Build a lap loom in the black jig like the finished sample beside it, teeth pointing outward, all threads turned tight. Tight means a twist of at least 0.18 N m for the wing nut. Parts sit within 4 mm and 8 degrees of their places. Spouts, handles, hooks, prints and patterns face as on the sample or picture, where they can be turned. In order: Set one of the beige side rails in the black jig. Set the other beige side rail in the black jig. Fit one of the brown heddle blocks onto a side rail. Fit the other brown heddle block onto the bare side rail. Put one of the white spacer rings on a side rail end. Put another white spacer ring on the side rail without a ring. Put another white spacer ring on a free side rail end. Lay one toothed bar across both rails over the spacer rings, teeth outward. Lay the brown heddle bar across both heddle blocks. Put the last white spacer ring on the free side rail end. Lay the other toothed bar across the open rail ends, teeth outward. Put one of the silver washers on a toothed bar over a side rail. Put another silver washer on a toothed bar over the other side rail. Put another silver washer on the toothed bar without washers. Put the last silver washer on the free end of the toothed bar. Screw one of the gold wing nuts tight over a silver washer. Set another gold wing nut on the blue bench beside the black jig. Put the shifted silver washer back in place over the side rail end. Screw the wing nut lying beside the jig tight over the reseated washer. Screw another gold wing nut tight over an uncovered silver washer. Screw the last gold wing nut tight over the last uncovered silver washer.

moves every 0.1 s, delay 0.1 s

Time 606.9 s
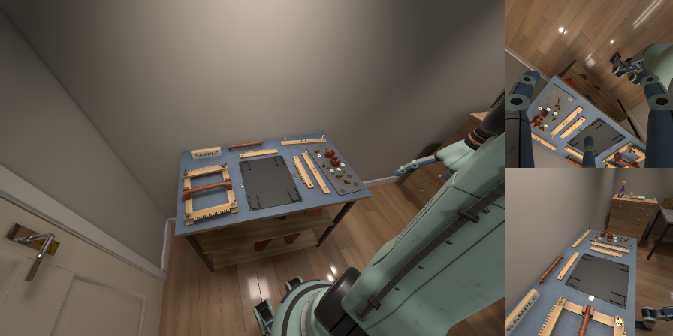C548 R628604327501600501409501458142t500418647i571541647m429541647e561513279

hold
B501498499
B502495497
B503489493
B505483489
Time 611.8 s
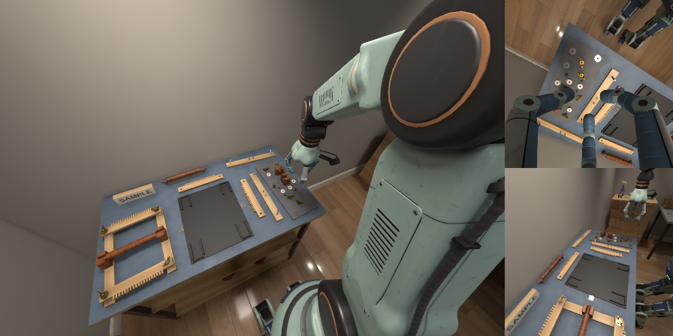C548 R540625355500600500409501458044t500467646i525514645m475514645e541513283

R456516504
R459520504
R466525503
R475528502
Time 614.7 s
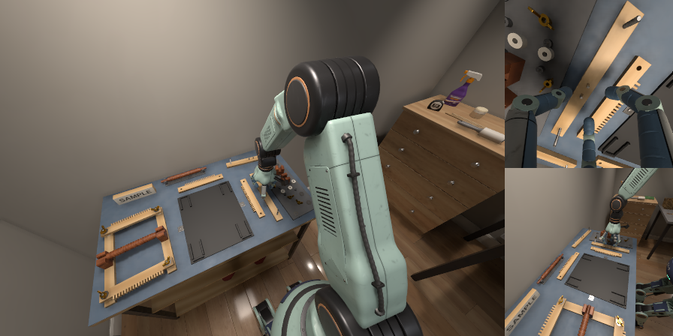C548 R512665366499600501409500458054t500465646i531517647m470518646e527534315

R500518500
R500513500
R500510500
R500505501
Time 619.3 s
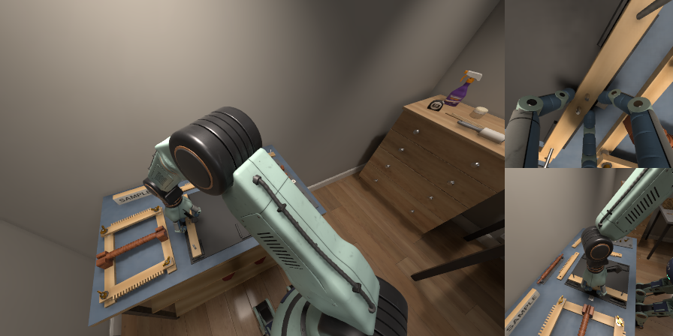C548 R434668329501600498409500459033t500469647i520511645m483511645e487546299

hold
R499502501498499499500
R498504501496498498500
R498506500
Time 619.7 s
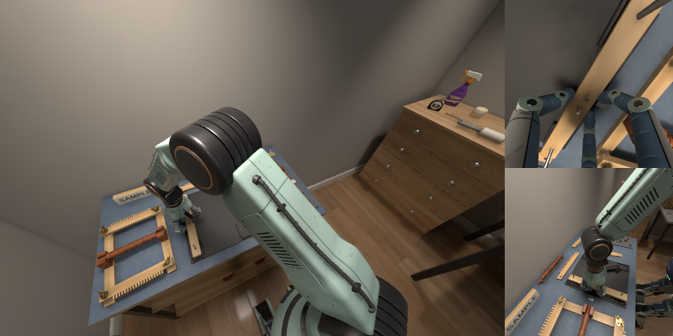C548 R433668330502600496409500458033t500469647i520511645m483511645e486546299

R499506500
R501504500
R500503501
R499502502
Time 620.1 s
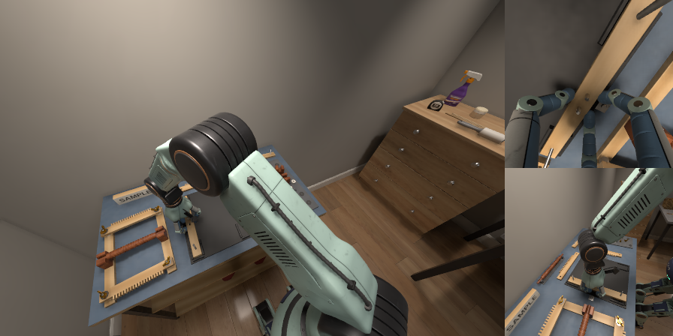C548 R433671330503600494410500457033t500469647i520511645m483511645e485549301

R498501503
R499501503501500500500
R500503501502500501500
R500504499503500502500
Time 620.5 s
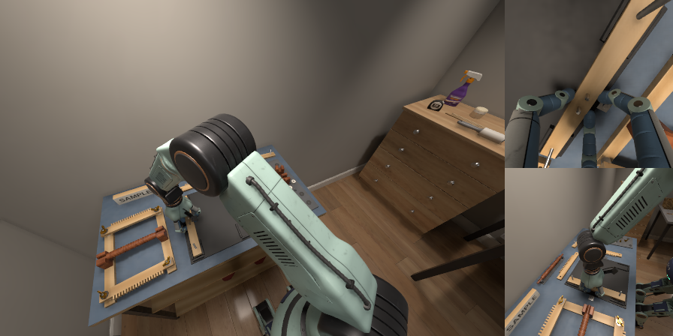C548 R433672331503600494410500457033t500469647i520511645m483511645e485550301

R500505499
R500504499501500500500
R500503500501500500500
Rt500509497i500496499m499495500
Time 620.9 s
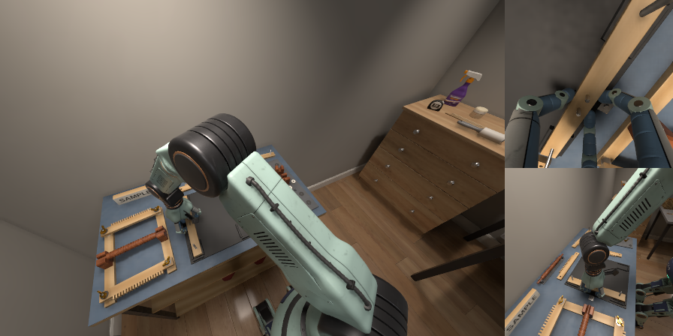C548 R433673331501600498410500457033t500469647i520511646m484511645e485549300

hold
R500501500
R500497499499500500500
R500492498498500499500
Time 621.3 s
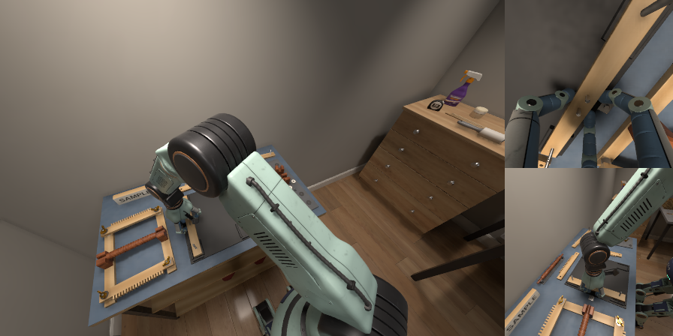C548 R433672331501600498410500457033t500469647i520511645m483511646e485549300

R500488498497501499500
R500487498497501499500
R500492499
hold
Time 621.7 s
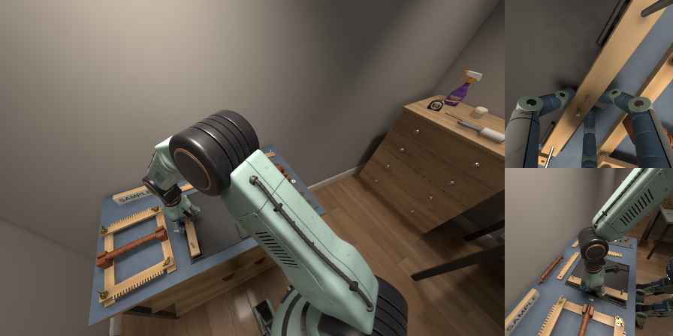C548 R433668330502600494409500458033t500469647i520511645m483511646e486547300

hold
R501503500501500501500
R501506501502500502500
R500507501502500502500
